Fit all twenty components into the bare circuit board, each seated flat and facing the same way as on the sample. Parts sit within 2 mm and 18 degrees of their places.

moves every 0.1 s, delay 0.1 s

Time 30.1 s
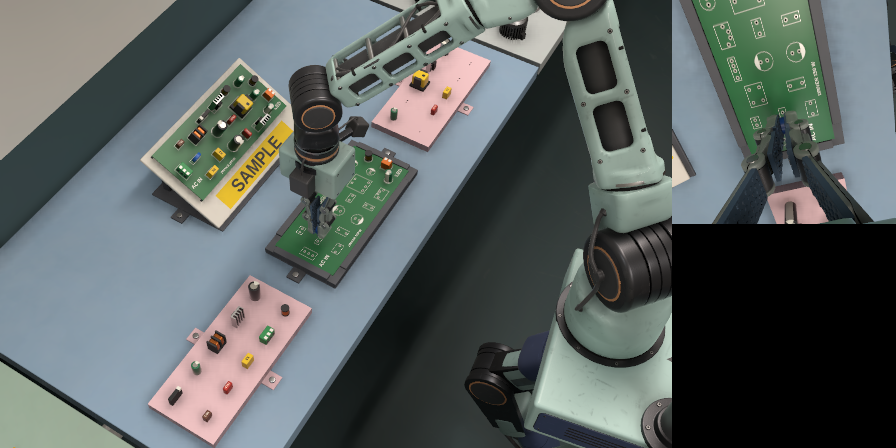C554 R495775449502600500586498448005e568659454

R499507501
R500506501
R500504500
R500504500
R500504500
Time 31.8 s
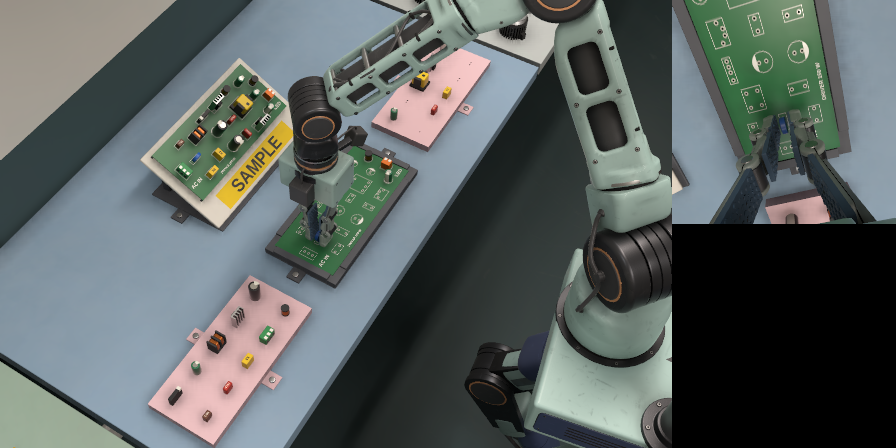C554 R494778449502600500586499448013e567660454

R498478497500497500500
R492477491500491500500
R486480481500483499523e493498494
R478486471500473499500e483505497
R471491463499465500500e475512500
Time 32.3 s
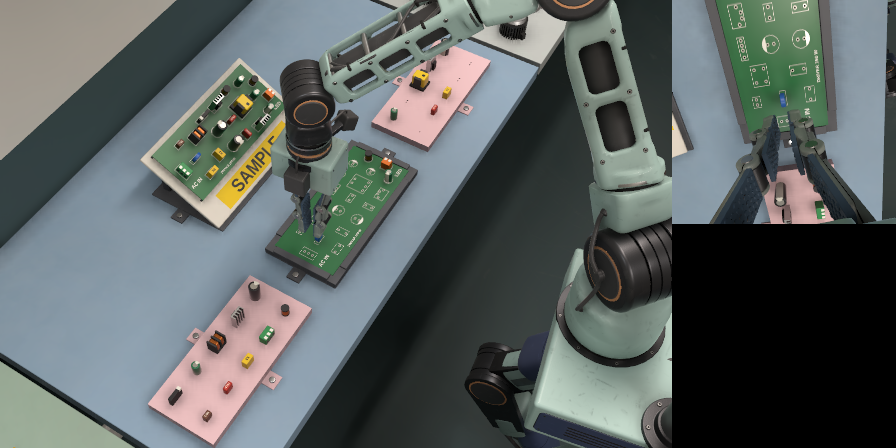C554 R490767443502600500594498466016e565658451

R466496457499460500500e468518501
R465499454500458500500
R464500453500457500500
R465500454499458501500
R466502456499459501500
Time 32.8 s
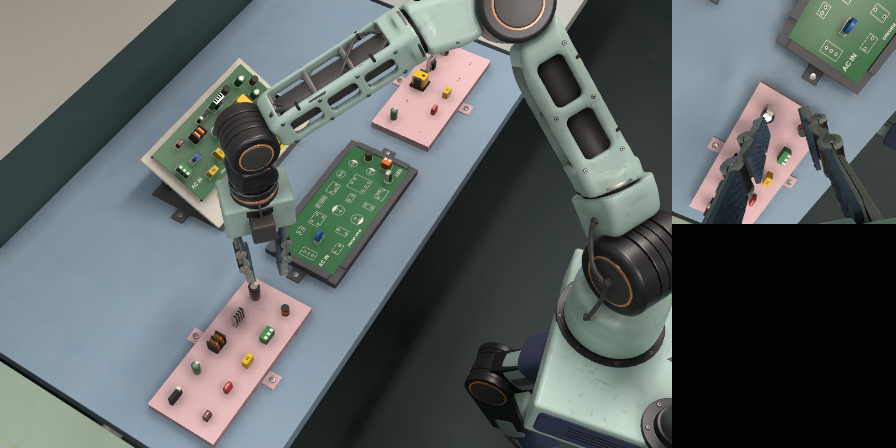C554 R471765419502600500591498542036e545670449

R468504459499462501500
R475509468500470501500
R483513477500479502500
R491513488499489502500
R497510496499496501500
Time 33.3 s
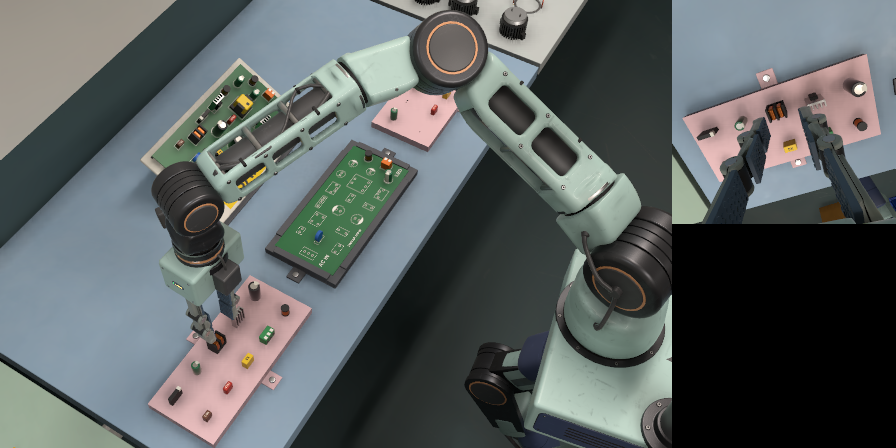C554 R457770401501600500553499585036e531681443

hold
R500501500
hold
hold
R500507501501500500500
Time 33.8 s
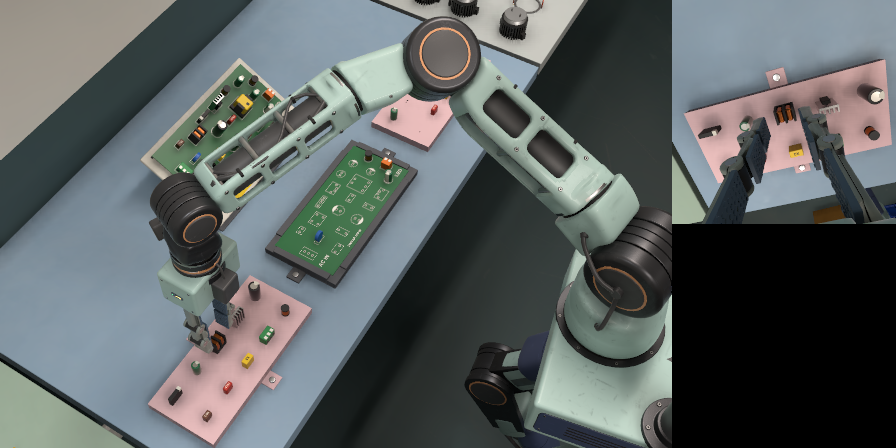C554 R457772401501600499552500586036e531682443

R500513502
R499515501501500500500
R499513500
R500509499
R500505500
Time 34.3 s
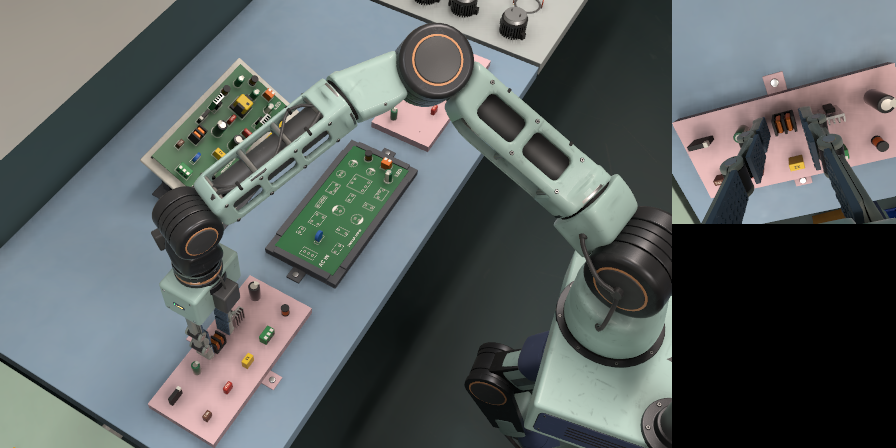C554 R457778401501600501552499586036e529684443

R500503501
R500501500
hold
R500500500500500500479
R500500500
